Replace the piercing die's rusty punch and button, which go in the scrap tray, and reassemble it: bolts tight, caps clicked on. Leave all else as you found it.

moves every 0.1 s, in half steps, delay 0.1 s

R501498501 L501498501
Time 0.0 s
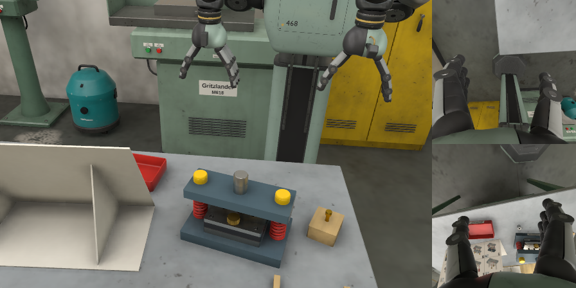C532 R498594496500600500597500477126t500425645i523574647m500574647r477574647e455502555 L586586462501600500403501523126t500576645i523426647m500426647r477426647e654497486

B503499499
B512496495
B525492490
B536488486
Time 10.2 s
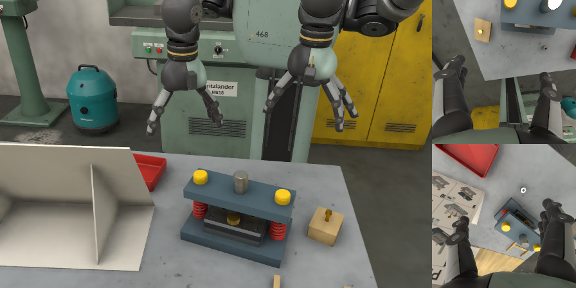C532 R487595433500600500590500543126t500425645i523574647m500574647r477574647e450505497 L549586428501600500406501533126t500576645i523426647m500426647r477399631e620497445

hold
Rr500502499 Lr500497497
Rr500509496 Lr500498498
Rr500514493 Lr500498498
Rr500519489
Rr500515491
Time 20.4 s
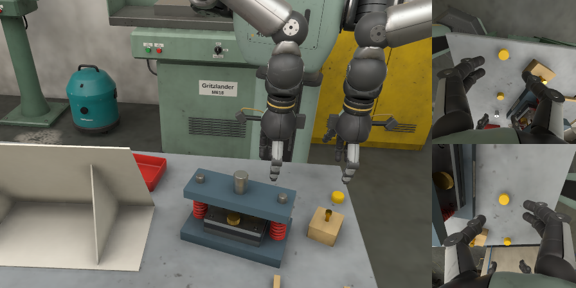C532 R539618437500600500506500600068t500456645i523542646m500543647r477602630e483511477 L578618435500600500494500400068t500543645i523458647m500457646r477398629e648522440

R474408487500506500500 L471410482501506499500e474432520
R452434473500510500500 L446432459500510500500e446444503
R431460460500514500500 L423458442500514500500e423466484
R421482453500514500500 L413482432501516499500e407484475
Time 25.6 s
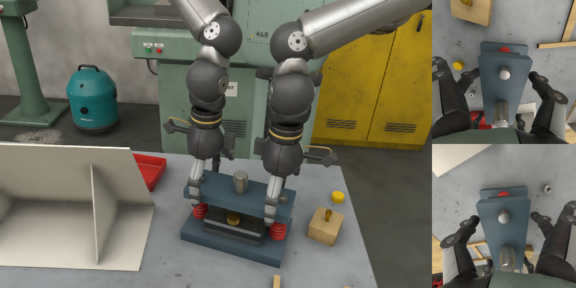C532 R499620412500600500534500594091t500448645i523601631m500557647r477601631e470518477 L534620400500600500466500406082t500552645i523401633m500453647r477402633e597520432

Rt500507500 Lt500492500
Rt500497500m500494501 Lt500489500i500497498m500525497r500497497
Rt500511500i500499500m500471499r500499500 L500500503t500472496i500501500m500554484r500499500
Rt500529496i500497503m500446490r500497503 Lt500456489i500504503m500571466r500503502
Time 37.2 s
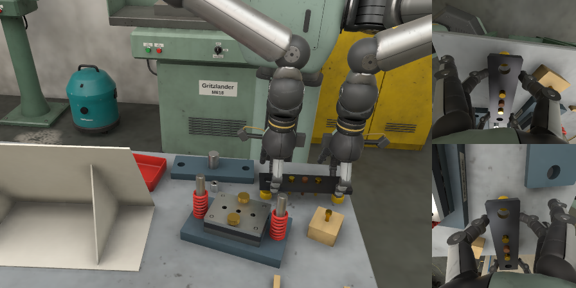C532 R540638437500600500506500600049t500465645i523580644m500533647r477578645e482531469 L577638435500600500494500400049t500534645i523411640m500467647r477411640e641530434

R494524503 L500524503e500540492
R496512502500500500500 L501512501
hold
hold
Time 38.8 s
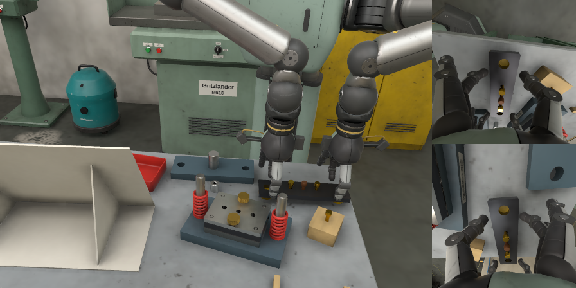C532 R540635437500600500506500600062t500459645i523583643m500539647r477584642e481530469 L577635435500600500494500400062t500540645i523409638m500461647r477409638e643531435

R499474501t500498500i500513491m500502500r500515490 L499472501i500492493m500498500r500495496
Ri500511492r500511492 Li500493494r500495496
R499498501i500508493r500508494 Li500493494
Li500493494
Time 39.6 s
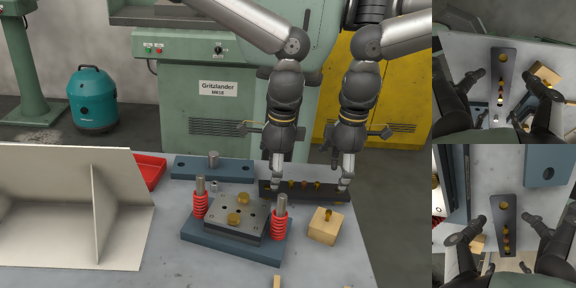C532 R540632437500600500506500600059t500461645i523603629m500537647r477600631e481528470 L577626434499600500493500400066t500543645i523398629m500459647r477402634e645527436

Rt500512500m500488500e504496501 L475454432499510499500e472470499
Rt500512500m500488500 L467460417499512499500e463482491
Rt500503500m500495499 L464466414500512500500e454484488
Rt500510497i500497502m500484495r500500499 L459470417500512500500
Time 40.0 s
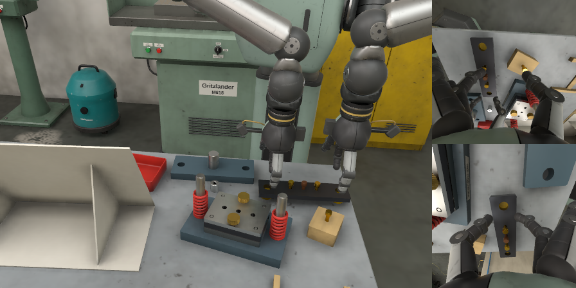C532 R540632437500600500506500600035t500472645i523603629m500525647r477600631e481527470 L571618417500600501485501401066t500543645i523398629m500459647r477404635e637522435

Rt500502500i500499500m500497500r500503498 L449468425499512499500
Rt500502500m500498500 L437466435497512500500
Rt500509498i500498502m500489497r500502498 L429468444499512501500
Rt500500501i500502499m500503501r500503497 L421470456500512500500
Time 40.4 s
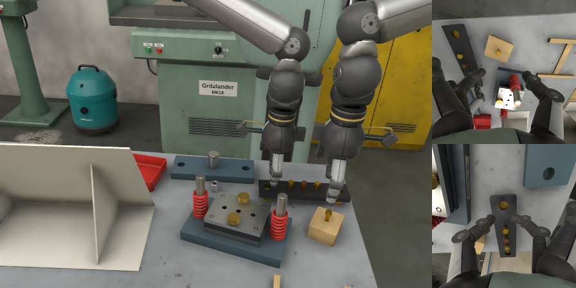C532 R540632437500600500506500600023t500476644i523601630m500517645r477600632e481527470 L558612401500600501476501403066t500543645i523398629m500459647r477404635e622519433

Rt500500501r500503497 L413470465499512499500
L409474469497512500500
L414482473499510501500
L440508483499508501500
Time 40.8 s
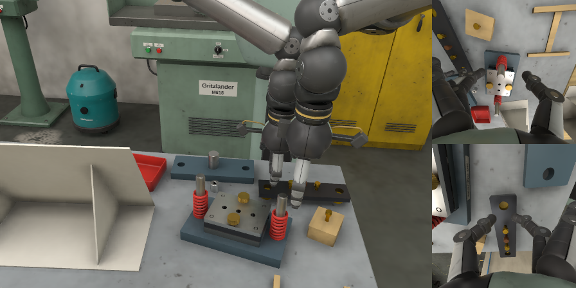C532 R539632437500600500506500600027t500477645i523603629m500521647r477599632e481527470 L539607394500600501468501405066t500543645i523398629m500459647r477404635e600518433

R501498501 L466532490
R511496502 L487528496
R523494502
R531492501
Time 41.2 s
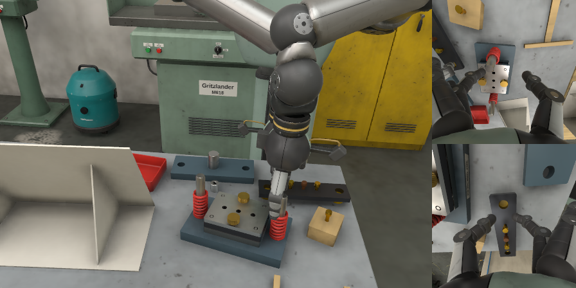C532 R542632437500600500506500600027t500477645i523603629m500522647r477599632e483527470 L534611392500600500466500406066t500543645i523398629m500459647r477404635e595521432

R537490501 L502498504
R541490499
R545490498
R545490498
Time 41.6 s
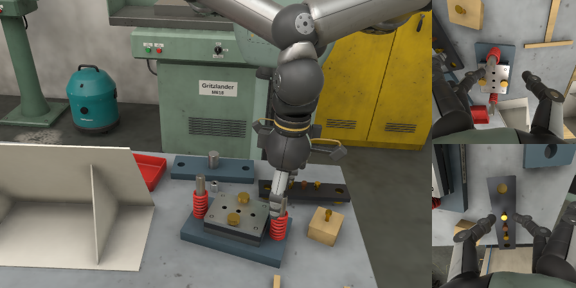C532 R551630437500600500506500600027t500477645i523603629m500522647r477599632e491527469 L534611392500600500466500406066t500543645i523398629m500459647r477404635e595521432

R541490499
R531492501
R523492502
R511494502
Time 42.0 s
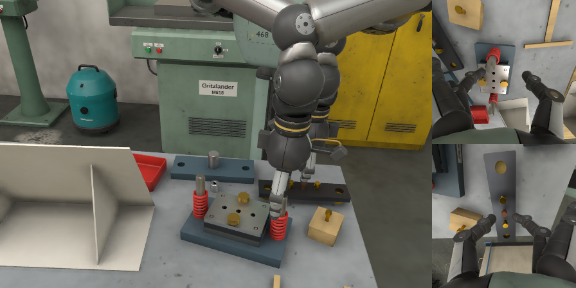C532 R558628436500600500506500600027t500477645i523603629m500522647r477599632e498527468 L535611392500600500466500406066t500543645i523398629m500459647r477404635e595521432

R503498503
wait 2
Lr500492493
Lt500505502i500504504m500495501r500496497
Lt500516503i500512510m500485502r500506504
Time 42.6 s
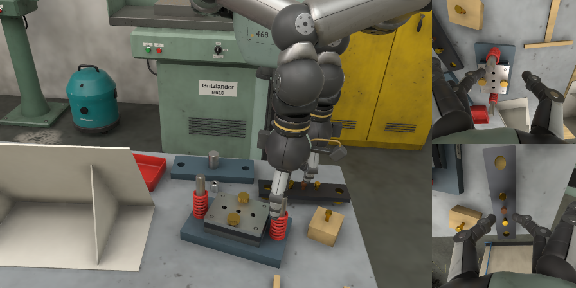C532 R559628436500600500506500600027t500477645i523603629m500522647r477599632e498527468 L535611392500600500466500406066t500543645i523398629m500459647r477402633e595521432

Lt500523502i500522514m500479501r500519511
Lt500525500i500523514m500473499r500523513
Lt500517498i500517508r500517508
Lt500512497i500509504m500489498
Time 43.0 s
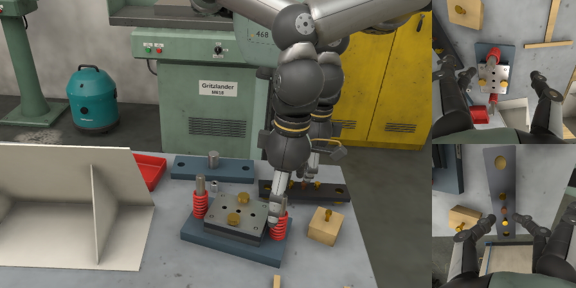C532 R559628436500600500506500600027t500477645i523603629m500522647r477599632e498527468 L535611392500600500466500406117t500567648i523420644m500432648r477420644e595521432

hold
hold
R500516503
R501536501
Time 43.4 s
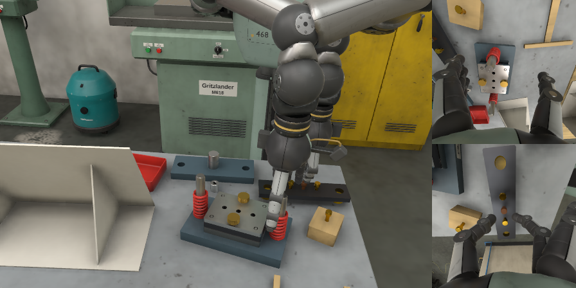C532 R559628436500600500506500600027t500477645i523603629m500522647r477599632e498528468 L535611392500600500466500406126t500575645i523426647m500426647r477426646e595521432

R501538501
R500528503
R500514503
hold
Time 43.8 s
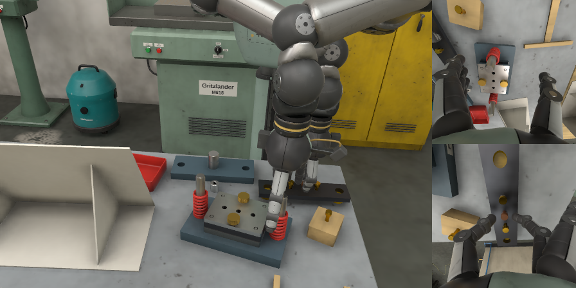C532 R559636436500600500506500600027t500477645i523603629m500522647r477599632e499532467 L535612392500600500466500406126t500576645i523426647m500426647r477426646e595521432

R497498503
hold
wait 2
Rt500504500m500497500 Lt500496500i500504500m500503500r500505501
R497500503t500505500m500495500 Lt500493500i500507500m500507500r500508500
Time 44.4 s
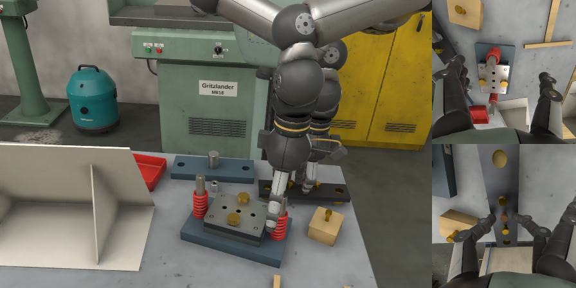C532 R559636436500600500506500600027t500477645i523603629m500522647r477599632e499532467 L535611392500600500466500406126t500575645i523426647m500426647r477426646e595521432

Rt500505500m500495500 Lt500490500i500510500m500510500r500510500
Rt500505500m500495500 Lt500490500i500510500m500510500r500510500
Rt500505500m500495500 Lt500491500i500510500m500510500r500510500
Rt500505500m500495500 Lt500492500i500510500m500510500r500511500
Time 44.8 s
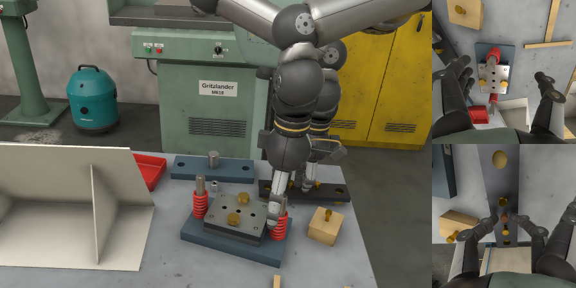C532 R559636436500600500506500600016t500482645i523603629m500516647r477599632e499532467 L535611392500600500466500406108t500564645i523438647m500438647r477439647e595521432

Rt500505500m500495500 Lt500494500i500511500m500510500r500511500
Rt500503500m500498500 Lt500494500i500511500m500510500r500511500
Rt500503498i500499501m500494497r500503498 Lt500493500i500511500m500510500r500511500
Rt500507496i500496503m500487494r500499500 Lt500492500i500511500m500510500r500512500
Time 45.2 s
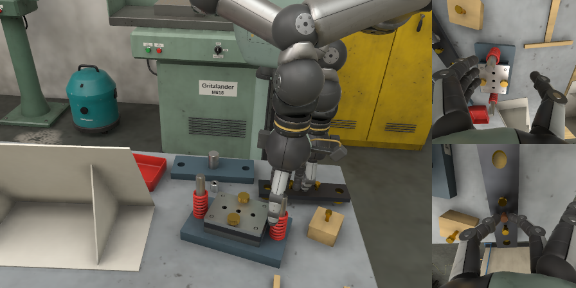C532 R559636436500600500506500600010t500485645i523603629m500514647r477599632e499532467 L535611392500600500466500406089t500557646i523451647m500450647r477452647e595521432

Rt500510495i500493506m500483492r500496504 Lt500491500i500511500m500511500r500512500
Ri500494505m500485493r500494505 Lt500491500i500512500m500511500r500512500
Ri500494505r500494505 Lt500490500i500512500m500511500r500511500
Ri500494505r500493505 Lt500490500i500505500m500511500r500505500
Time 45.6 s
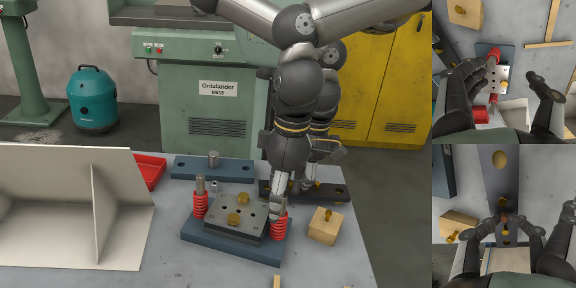C532 R559636436500600500506500600008t500486644i523597634m500512646r477596635e499532467 L535611392500600500466500406067t500548646i523465647m500463647r477466647e595521432

Ri500493505m500485494r500493505 Lt500491500i500505500m500506500r500504500
Rr500494504 Lt500491499m500504499
Rr500494503 Lt500490499
Lt500498499i500502499m500502499r500502499
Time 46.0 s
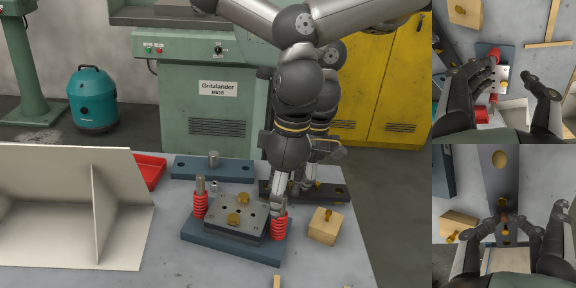C532 R559636436500600500506500600008t500486644i523587641m500512646r477588640e499532467 L535611392500600500466500406048t500537645i523471647m500471647r477471647e595521432

Rr500497502 Lt500496499i500504499m500503499r500504499
Rr500495503 Lt500498500i500501500m500500501r500501500
Lt500495500m500499500
Rr500498501 Lt500497500i500501500m500501500r500501500
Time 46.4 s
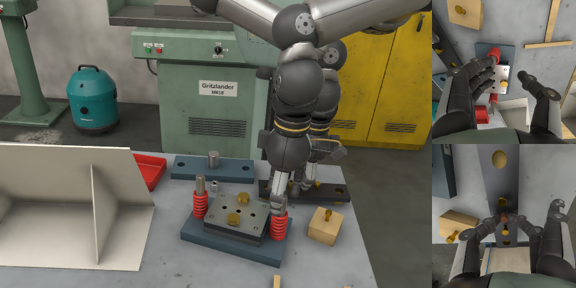C532 R559636436500600500506500600008t500486644i523586642m500512646r477583643e499532467 L535611392500600500466500406043t500533645i523473646m500473647r477473646e595521432

Lt500499500i500499500m500499500r500499500
Li500499500m500500501
R499494501 Lt500498500i500499500m500499500
R499490501
R499476501
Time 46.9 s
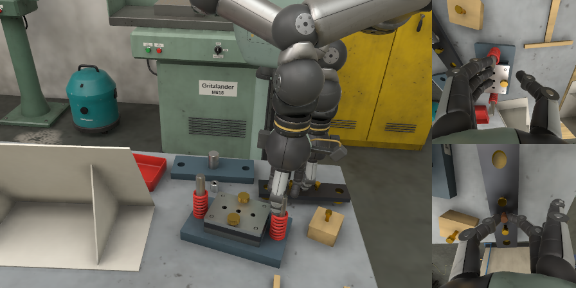C532 R559636436500600500506500600008t500486644i523586642m500512646r477582644e499532467 L535611392500600500466500406041t500531645i523472647m500472647r477472646e595521432

R500460503
R499448504
R496440504500502500500e495460512
R476444508500516500500
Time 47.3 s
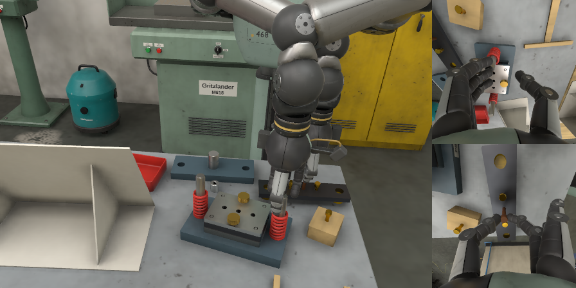C532 R559627436500600500506500600008t500486644i523586642m500512646r477582644e498525469 L535611392500600500466500406040t500530645i523472647m500472646r477472646e595521432

R441452517500538500500
R412470523499558499500e410480516 L493490510
R394488525500568500500e402482522 L484474521
R390498530500572500500e399498525 L472476542
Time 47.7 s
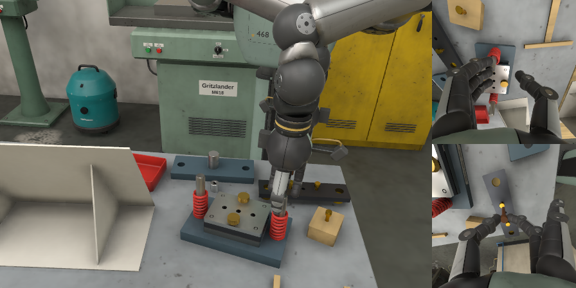C532 R545619439500600499538501593008t500486644i523586642m500512646r477582644e480520473 L534610393500600500466500406040t500530645i523472647m500472646r477472646e595520432

R394502531500572500500e399510528 L459498566e481494507
R394502528500572500500e407500537 L450518582e472502504
R392502527500572500500e413488545 L448526582
R392502527500572500500e415496550 L458536567
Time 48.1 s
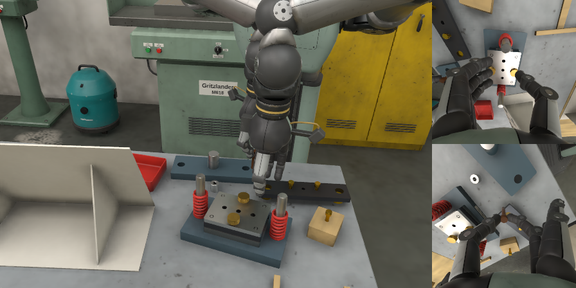C532 R521619445500600499580500560008t500486644i523586642m500512646r477582644e459519481 L525611407500600500466500406040t500530645i523472647m500472646r477472646e591519433

R395502527501570501500e413510551 L475546542
R395502527501570501500e418516555 L488540522
R395502527500572500500e420516562 L498518509
R397502528500572500500e431504567
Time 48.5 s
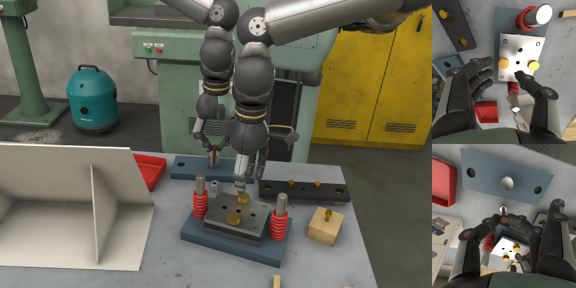C532 R498620450500600500599500510008t500486644i523586642m500512646r477582644e441522494 L519619415500600500466500406040t500529645i523472647m500472646r477472646e588523433

R397500528501572501500e441496568
R398500526501570501500e445502569
R395502527500572500500e446514572 L503498500
R406508523499564501500
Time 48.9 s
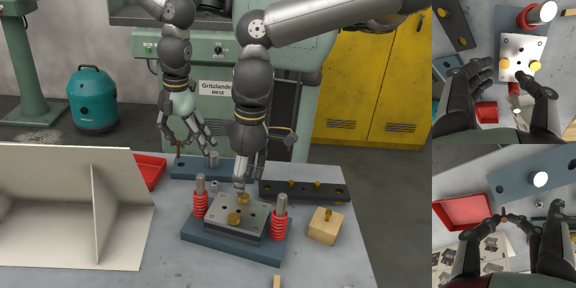C532 R474621456501600500590500457008t500486644i523586642m500512646r477582644e427523510 L520619415500600500466500406040t500529645i523472647m500472646r477472646e588524433

R430518518500548503500
R461518510501528501500
R486508504500512500500
hold
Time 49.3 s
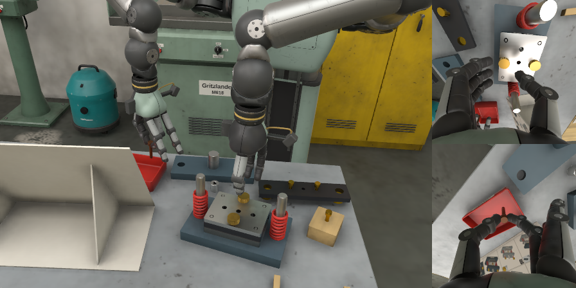C532 R460625459501600500573500431008t500486644i523586642m500512646r477582644e423527517 L519619415500600500466500406040t500529645i523472647m500472646r477472646e588524433

hold
R503498503
hold
hold
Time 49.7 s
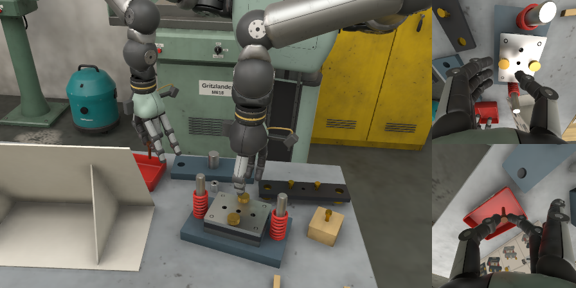C532 R461625459500600500572500431008t500486644i523586642m500512646r477582644e423527517 L519619415500600500466500406040t500529645i523472647m500472646r477472646e588524433

R506498500 L504500501
hold
L504498501
hold
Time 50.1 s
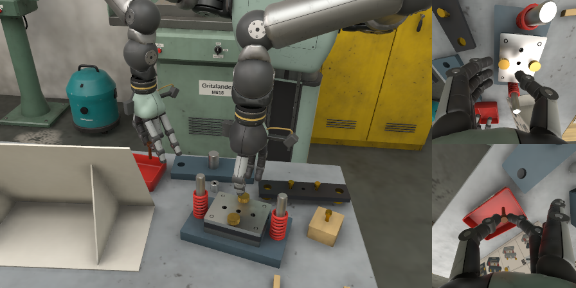C532 R461625459500600500573500431008t500486644i523586642m500512646r477582644e423527517 L520619415500600500466500406040t500529645i523472647m500472646r477472646e589524432

hold
R502522504
R500546503500498500500
R497550500
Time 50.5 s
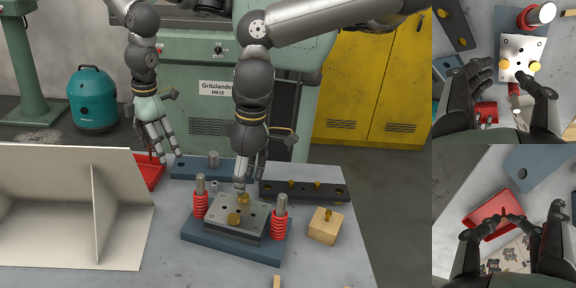C532 R461630459501600500573500432008t500486644i523586642m500512646r477582644e422529516 L520619415500600500466500406040t500529645i523472647m500472646r477472646e589524432

R493540493499498501500e503516484
R487526485
R483516480
R482516478500500500500
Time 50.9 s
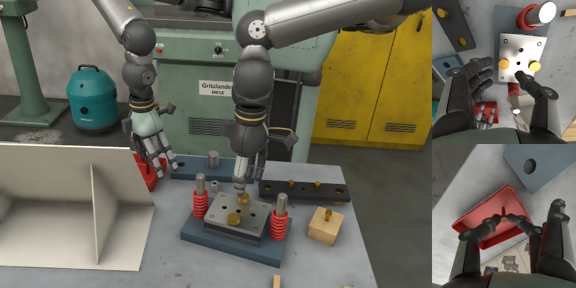C532 R458636456500600500573500432008t500486644i523586642m500512646r477582644e423532513 L520619415500600500466500406040t500529645i523472647m500472646r477472646e589524432

R481522480
R482526481
R487524485
R494516495
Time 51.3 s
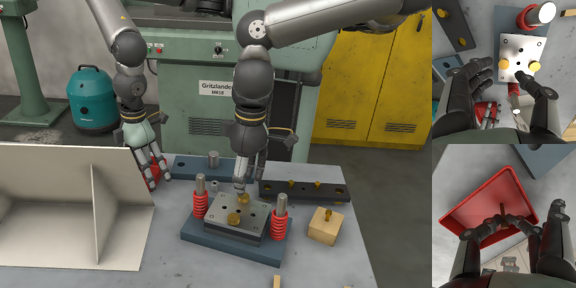C532 R453642452500600500573500432002t500488643i523587642m500509645r477582644e424535510 L520619414500600500466500406040t500529645i523472647m500472646r477472646e589524432

hold
hold
hold
hold
